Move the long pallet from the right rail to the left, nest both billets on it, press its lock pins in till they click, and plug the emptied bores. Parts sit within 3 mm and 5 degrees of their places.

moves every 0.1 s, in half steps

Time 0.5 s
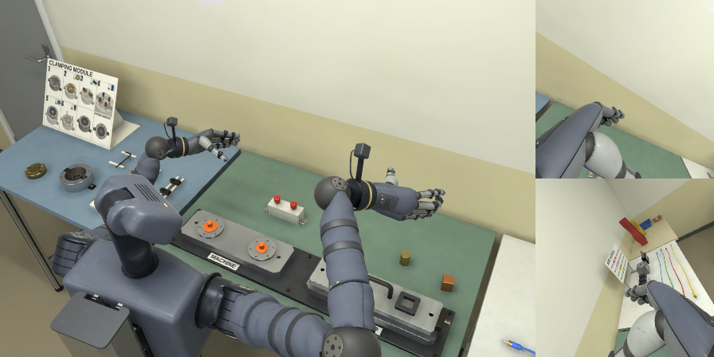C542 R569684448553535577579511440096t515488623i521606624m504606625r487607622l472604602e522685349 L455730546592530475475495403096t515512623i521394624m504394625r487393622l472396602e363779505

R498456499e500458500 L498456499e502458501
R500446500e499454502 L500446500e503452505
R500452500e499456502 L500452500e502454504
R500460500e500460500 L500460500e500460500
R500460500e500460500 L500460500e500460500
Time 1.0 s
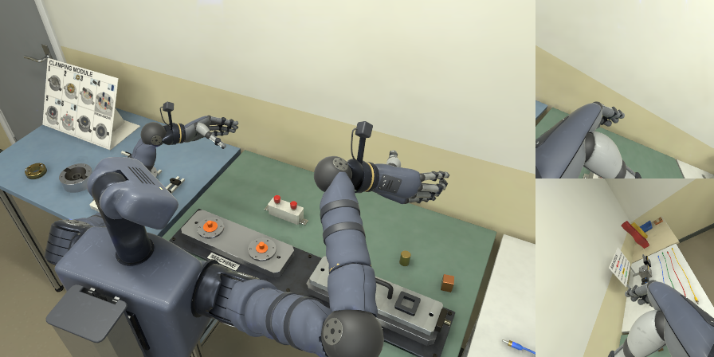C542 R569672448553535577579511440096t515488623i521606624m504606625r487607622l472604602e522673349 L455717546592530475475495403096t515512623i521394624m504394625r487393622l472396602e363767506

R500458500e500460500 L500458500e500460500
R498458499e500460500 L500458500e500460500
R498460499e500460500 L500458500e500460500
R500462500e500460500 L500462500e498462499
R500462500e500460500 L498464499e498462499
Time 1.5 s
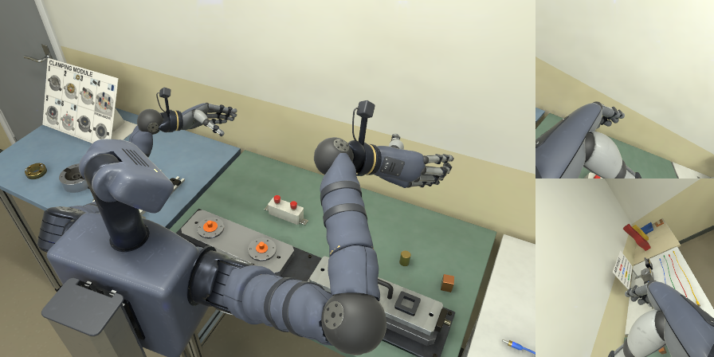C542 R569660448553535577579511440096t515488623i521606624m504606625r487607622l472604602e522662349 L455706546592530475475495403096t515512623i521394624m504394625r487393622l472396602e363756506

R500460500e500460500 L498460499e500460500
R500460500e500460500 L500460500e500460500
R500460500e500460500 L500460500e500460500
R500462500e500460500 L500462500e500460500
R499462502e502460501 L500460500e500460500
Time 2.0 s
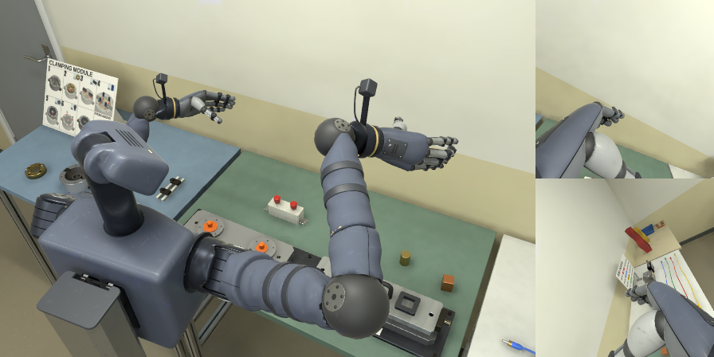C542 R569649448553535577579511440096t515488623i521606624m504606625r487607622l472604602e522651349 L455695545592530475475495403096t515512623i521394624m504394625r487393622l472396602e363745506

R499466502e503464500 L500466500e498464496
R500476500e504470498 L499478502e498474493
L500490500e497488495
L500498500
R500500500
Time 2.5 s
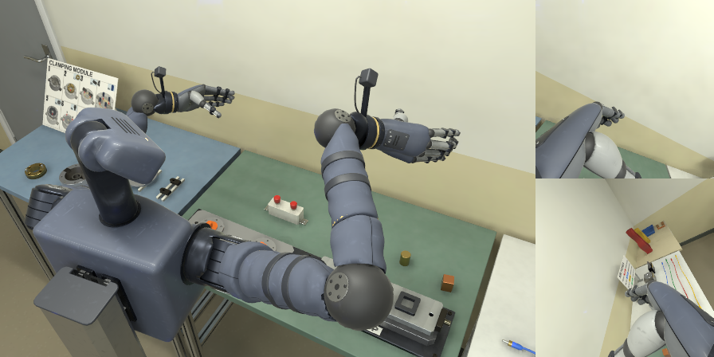C542 R569645448553535577579511440096t515488623i521606624m504606625r487607622l472604602e522645349 L455691546592530475475495403096t515512623i521394624m504394625r487393622l472396602e363739505

hold
hold
hold
B500500492
B500500476
R501498496 L502498497 B500500458
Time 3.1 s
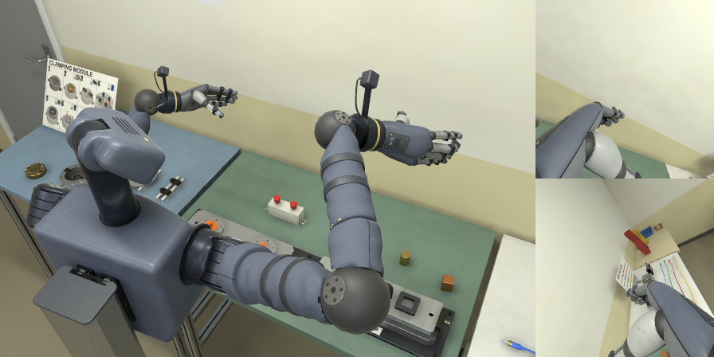C542 R570645443556535575577511438096t515488623i521606624m504606625r487607622l472604602e521645346 L459691545591530472472495404096t515512623i521394624m504394625r487393622l472396602e366739507

B500500447
L506498495 B500500443
B500500448
B500500460
B500500477
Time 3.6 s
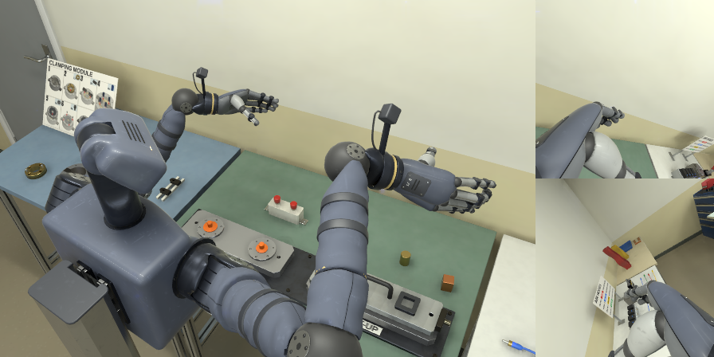C542 R575645411569535563564511424096t515488623i521606624m504606625r487607622l472604602e508645326 L487691532584530455455495411096t515512623i521394624m504394625r487393622l472396602e387739514

L493500506
R497500507
R500500504
L500500500
hold
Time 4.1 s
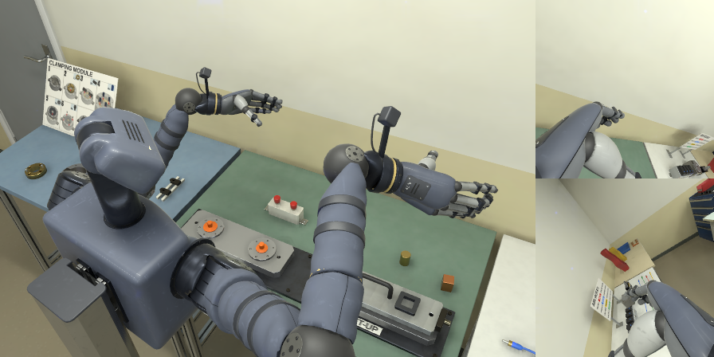C542 R575645410570535562563511423096t515488623i521606624m504606625r487607622l472604602e507645325 L487691532584530454453495412096t515512623i521394624m504394625r487393622l472396602e388739514

hold
hold
hold
hold
R499504502501500503500
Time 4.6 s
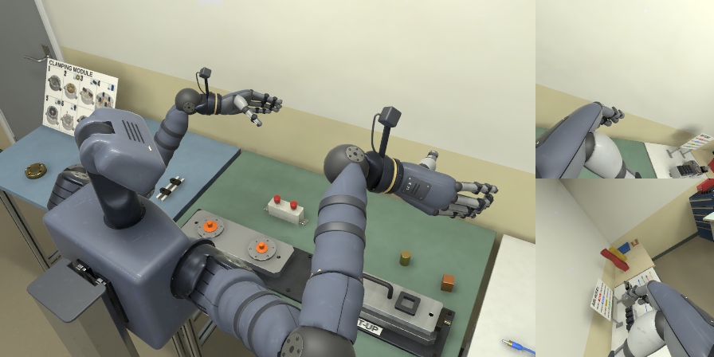C542 R575645410570535562563511423096t515488623i521606624m504606625r487607622l472604602e507645325 L487691532584530454454495412096t515512623i521394624m504394625r487393622l472396602e388739514

R500512504502496505500
R501522512507492510500e507510499
R500532520510490516500e509510500
R499542526512488521500e513514500
R496550533516484527500e518520499
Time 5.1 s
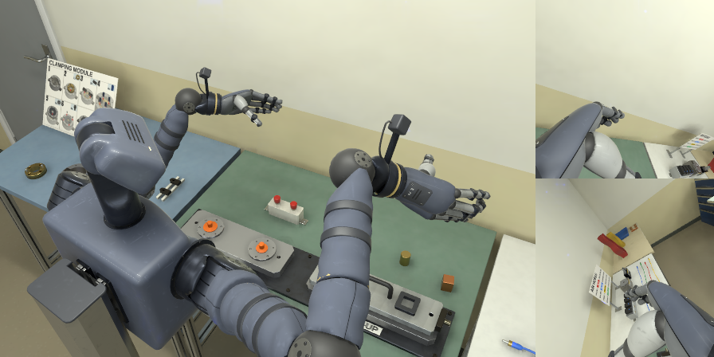C542 R575653414560538570567524429096t515488623i521606624m504606625r487607622l472604602e509648324 L487691532584530454453495412096t515512623i521394624m504394625r487393622l472396602e388739514

R490558542520480533500e521524498
R482562549525478538500e523530497
R474564556529476542500e526534501
R466560564533476548500e530538501
R458554569538476552500e531540503
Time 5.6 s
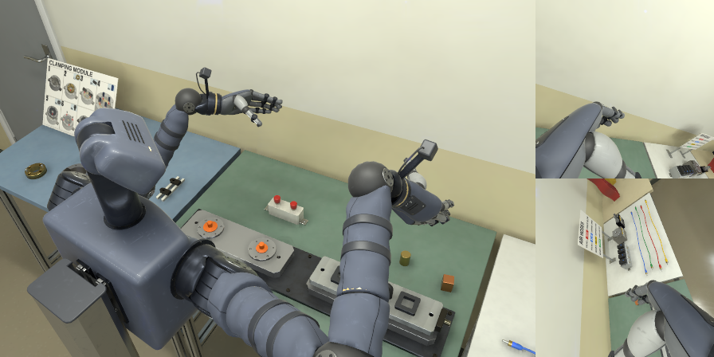C542 R568670430529535589562564455096t515488623i521606624m504606625r487607622l472604602e516656325 L487691531584530454453495412096t515512623i521394624m504394625r487393622l472396602e388739514

R450546572542476557500e532544506
R446534574547476561500e535548509
R444518575552480565500e536550512
R444506574552484570500e536550517
R451494570553486572500e538552524
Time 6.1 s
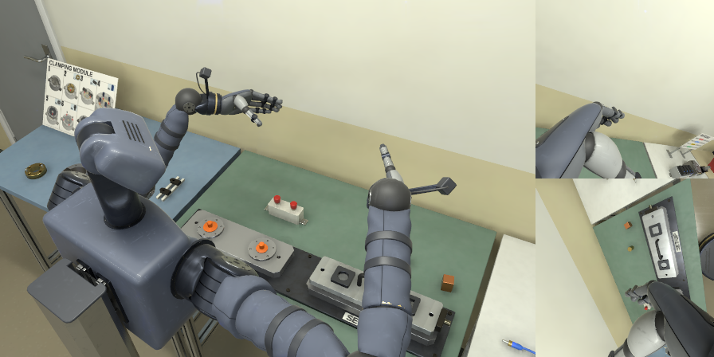C542 R552676451500498600514599502096t515488623i521606624m504606625r487607622l472604602e526669328 L488691531584530454453495412096t515512623i521394624m504394625r487393622l472396602e388739514

R463482567553490577500e539556526
R475476564550496582500
R490478559547502585500
R506486555541506589500
R519496555534508590500
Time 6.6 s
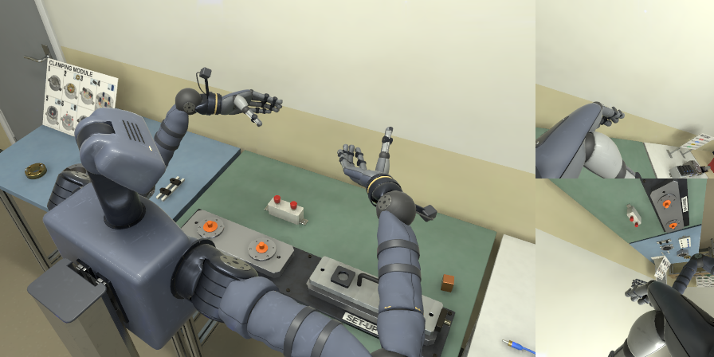C542 R548669467519458589443569545096t515488623i521606624m504606625r487607622l472604602e536684337 L488691532584530454454495412096t515512623i521394624m504394625r487393622l472396602e388739514

R530514555527512591500
R533536557517514593500e530550551
R530558560506516593500e526540554
R521576565499516590500e524540557
R505598566489514587500e521544565
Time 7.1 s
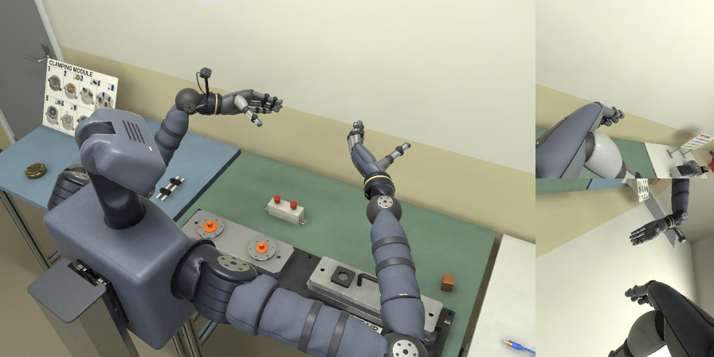C542 R557683483561485578421497561096t515488623i521606624m504606625r487607622l472604602e544697352 L488691531584530454454495412096t515512623i521394624m504394625r487393622l472396602e388739514

R485616568480512583500e518542566
R453642573467508582500e516548580
R420644574459502567500e512548589
R394638564455496550500e506544593
R374620550456488539500e500538592
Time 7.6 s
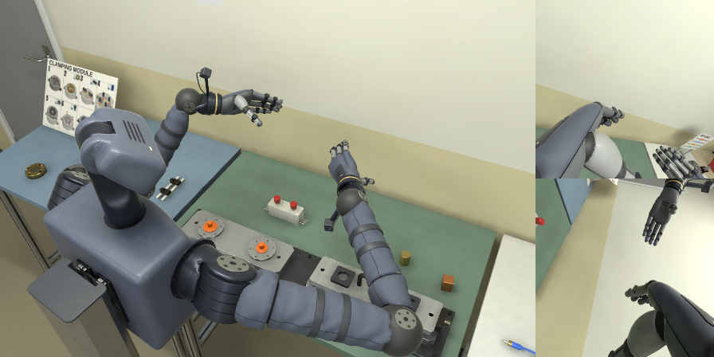C542 R542721502555549568437471572096t515488623i521606624m504606625r487607622l472604602e547710374 L488691532584530454454495412096t515512623i521394624m504394625r487393622l472396602e388739514

R365606535455482530500e493536587
R364594519456480524500e489532583
R368582506459478518500e487524576
R375568496462476516500e484522569
R383556486464474512500e483520562
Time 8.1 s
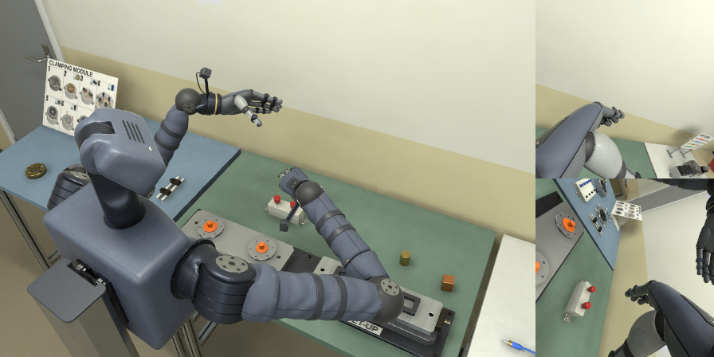C542 R504748505529582549428486568096t515488623i521606624m504606625r487607622l472604602e544718397 L487691532584530454454495412096t515512623i521394624m504394625r487393622l472396602e388739514

R395548479467476509500e481516555
R410536476472478505500e482512549
R423528476476478504500
R438522476480482504500
R454516481486486502500
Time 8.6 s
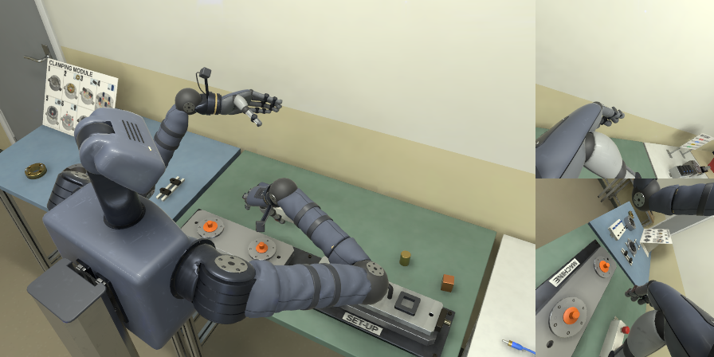C542 R479758498517594530416498554096t515488623i521606624m504606625r487607622l472604602e539721409 L487691532584530454453495412096t515512623i521394624m504394625r487393622l472396602e388739514

R469508486490490502500
R482504492493494501500
R493502497
hold
hold
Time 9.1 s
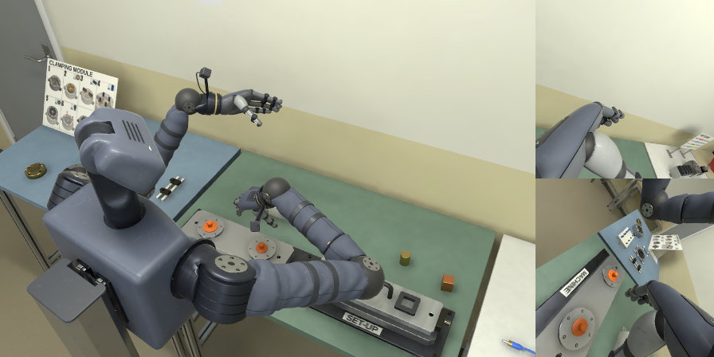C542 R475760496515595526413500549096t515488623i521606624m504606625r487607622l472604602e538722412 L487691532584530454453495412096t515512623i521394624m504394625r487393622l472396602e388739514

R500502500t500503501i500499500m500499500r500499500l500499500 L492510499505504502500t500497501i500501500m500501500r500501500l500501500
Rt500509502i500495501m500497500r500494500l500496502 L484522497513508506500t500491502i500505501m500503500r500506500l500504502
R498504499t500507501i500493501m500493500r500493500l500495503 L475534497520514509500t500493501i500507501m500507500r500507500l500505503
R498504499t500512500i500487501m500488500r500488500l500493504 L469542495524516511500t500488500i500513501m500512500r500512500l500507504
R500506500t500510499i500487500m500488500r500488500 L468544494525518512500t500490499i500513500m500512500r500512500
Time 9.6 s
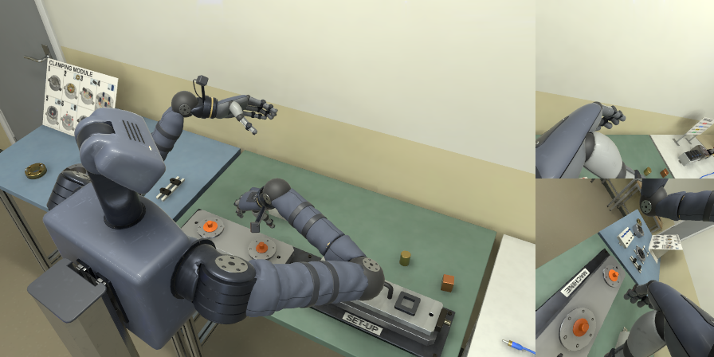C542 R475761496515595526413500549086t515497625i521597626m504599625r488598622l472599605e538722412 L482698531577541452446503416086t515502625i521403626m504401625r488401622l472401605e381740514

R500506500t500511500i500489500m500488500r500488500l501491504 L466544493526520510500t500489500i500511500m500512500r500512500l501509504
R500506500t500513500i500489500m500488500r500488500l501490503 L466546493525518512500t500487500i500511500m500512500r500512500l501510503
R500506500t500514500i500488500m500488500r500488500l500489502 L468546494527518512500t500486500i500512500m500512500r500512500l500511502
R500508500t500512500i500489500m500488500r500488500l500488500 L468548492527520512500t500488500i500511500m500512500r500512500l500512500
R500508500t500501500i500499500m500495500r500495500 L467548491527518512500t500499500i500501500m500505500r500506500
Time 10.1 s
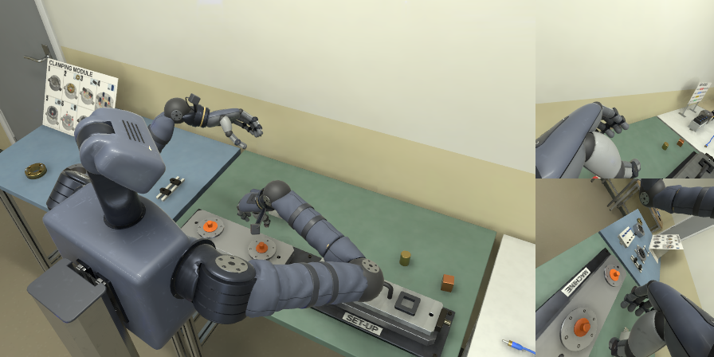C542 R475762496515595526413500549046t515517624i521577626m504580625r488579622l473583609e538723411 L473712529563562452430516430046t515483624i521423626m504421625r488421622l473417609e368740513

R500508500t501515498i500492499m500496499r500495500l500493500 L467546491527518512500t501485498i500508499m500504499r500505500l500507500
R501510498t500501500i500496500m500497500r500497500 L467546491525520512500t500499500i500504500m500503500r500503500l500503500
R501510498t500502500m500495500r500497500l500497500 L467548491525520512500t500498500m500505500r500503500l500503500
R500510500t500510498i500493499m500495500 L467548491527518512500t500490498i500507499m500505500
R500510500t500499500i501500500m500498500 L468546492527518512500t500501500i500500499m500502500
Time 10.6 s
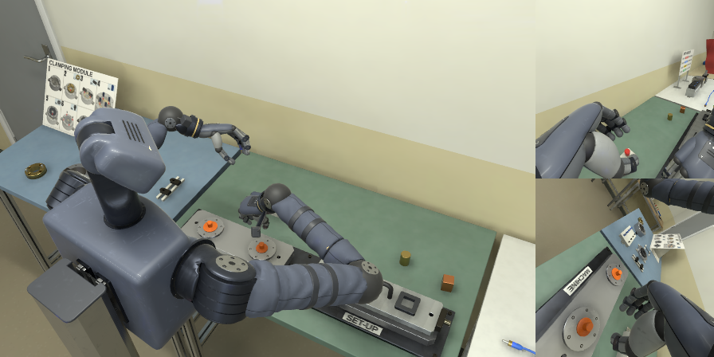C542 R475765496515595526413500549033t515524624i521571625m504573625r488573622l473575609e537724411 L463726527547580461417523449033t515476624i521429625m504428625r488427622l473425609e358739512

R500510500i500501500 L468546492525518512500i500499500
R500510500 L467548491525518512500i500496501
R498510499 L467548491527518512500
R498510499i500501500 L467548490527520512500
R500510500 L466548489527520512500
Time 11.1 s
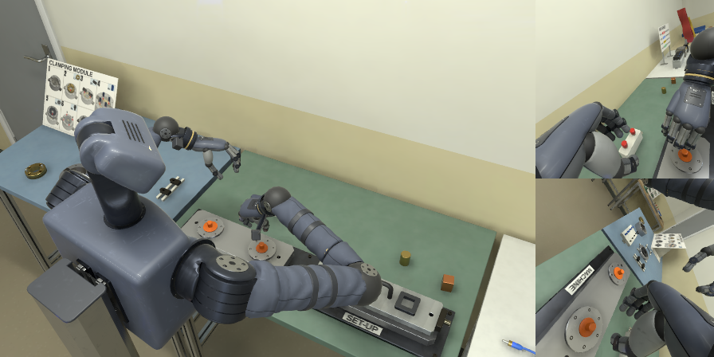C542 R475768496515595526413500549036t515522624i521572625m504572625r488573622l473575609e537725410 L453740525531592477407524471036t515478624i521428626m504428625r488427622l473425609e348738509

R500510500 L465550491525518512500
R500510500 L467548490525518512500
R500514500 L469546490527518512500
R500520500 L471544491527518512500
R500520500 L476540491525518512500
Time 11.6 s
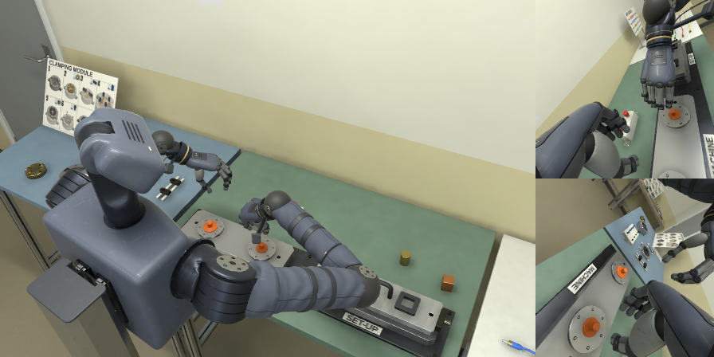C542 R475772496515595526413500549036t515521624i521572625m504572625r488573622l473575609e536727410 L443753523517598497402517493036t515479624i521428626m504428625r488427622l473425609e339735505

R501518498 L477534492525518512500
R501518498 L482530492527518512500
R500518500 L484528493527518512500
R500514500 L482534492524516511500
R500512500 L479544493518514508500
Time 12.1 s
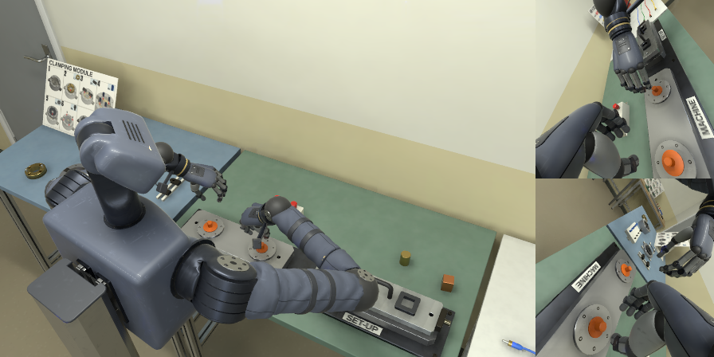C542 R475777496515595526413500549036t515521624i521572625m504572625r488573622l473575609e535729409 L438762522508598520401505513036t515479624i521428626m504428625r488427622l473425609e334733504

R500512500 L473560492513510506500e474504475
R500512500 L472570494507506503500
R501508498 L480564495505504502500
R500506500 L490548498505502502500
R500504500 L496526498
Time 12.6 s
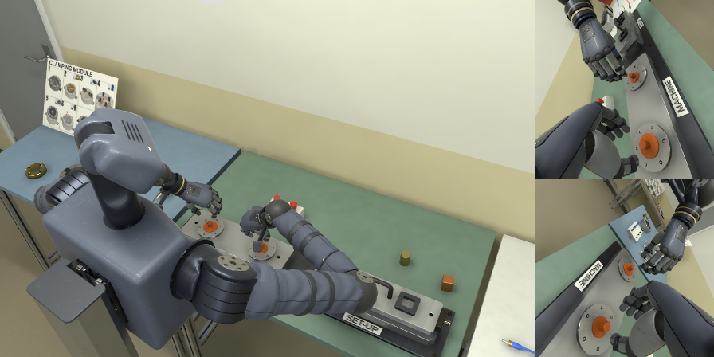C542 R475779496515595526413500549036t515521624i521572625m504572625r488573622l473575609e535730409 L432779521506596527402500519036t515479624i521428626m504428625r488427622l473425609e329735498

hold
hold
hold
hold
R504514500t500502500i500498500m500498500r500497500l500498500 L504514502500502500500i500501500r500502500l500503500
R506530501t500504500m500499500r500495500l500495500 L508528501t500495500i500503500m500501500r500505500l500505500
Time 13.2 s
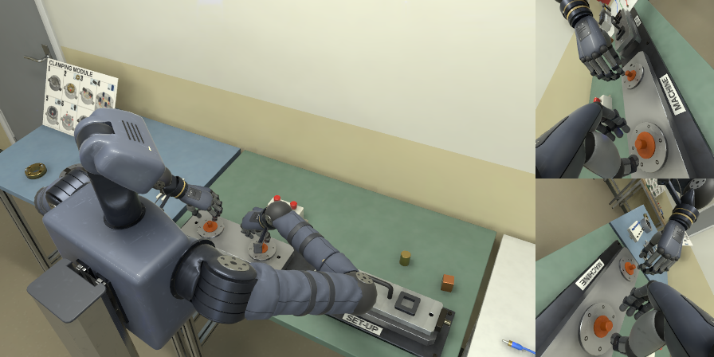C542 R475782496515595526413500549034t515522624i521571625m504571625r488572622l473574609e534731408 L432782521505596528402500520036t515479624i521428626m504428625r488428622l473426609e329735498

R506534501500502500500t500502500i500497500m500497500r500497500l500496500 L508532501t500497500i500504500m500503500r500503500l500503500
R503528499t500502500i500499500m500499500r500495500l500495500 L504530502i500502500m500501500r500505500l500505500
R501526498t500506499i500497500m500498500 L500528500t500494499i500504499m500502500
R498524499t500504500i500496500m500496500 L499524497t500499500i500501500m500502500
R498516499t500499500i500499500m499500500 L498514499t500497500i500503500m500501500
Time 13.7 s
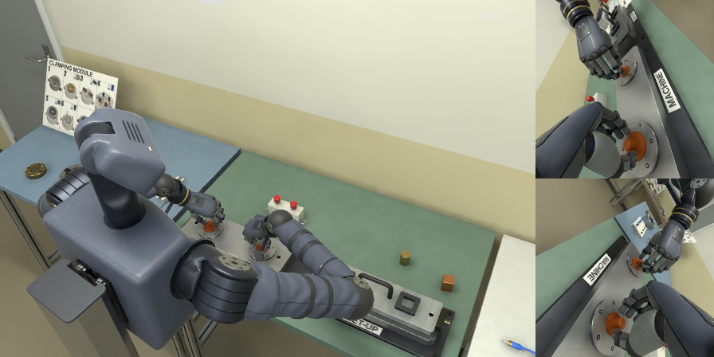C542 R476789496515595526413500550024t515528624i521567625m504568625r488566622l472568609e533734407 L433789521505596528402500520026t515473624i521433625m504431625r488434622l472432609e331738496

Rt500503500i500498500m500498500 L500504500t500500501m500503500
Rt500499500m500499500 Lt500499500i500501500m500501500
Rt500505499i500497499r500496500l500496500 Lt500494499i500503499m500502500r500504500l500504500
Rt499503500i500495500m500495500r500495500l500495500 Lt500495500i500505500m500505500r500505500l500505500
Rr500495500l500495500 Li500504500r500505500l500505500
Rm500495500r500495500l500495500 Lt499498500i500503500m500505500r500505500l500505500
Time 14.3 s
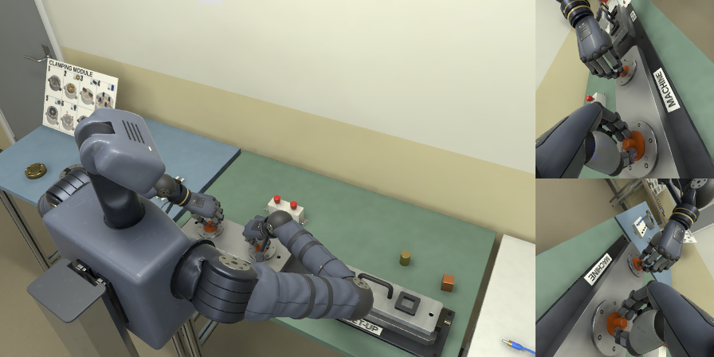C542 R476790496515595526413500550017t515531624i521563625m504563625r488561622l472564609e532734407 L433789521506596528402500520016t516468624i521438625m504436625r488439622l472437609e331739496

Rt500502501i500496500m500495500r500495500l500495500 Lt499502500i500505500m500505500r500505500l500504500
Rt500503500i500495500m500495500r500495500l500495500 Lm500505500r500505500l500505500
Rt500504500i500495500m500495500r500495500l500495500 Li500504500m500505500r500505500l500505500
Rt501500500m500500499r500495500l500495500 Li500503500m500505500r500505500l500505500
Rt501505499i500499499m500499499r500499500l500498500 Lt501497500i500501500m500500499r500502500l500502500
